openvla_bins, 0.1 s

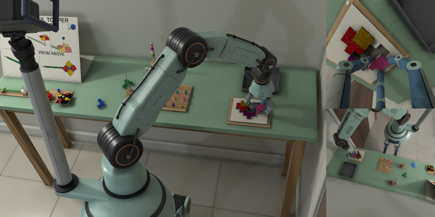R 393 -6 1601, 14 67 73, 99 -10 -10, 39, tips 0 -28 146, 24 13 146, -23 13 146. Base. Camera 1239, -12 -67 -73

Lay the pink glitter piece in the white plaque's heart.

128 128 128 128 128 128 83 128 128 128 128 128 128 128 128 128 128 128 128
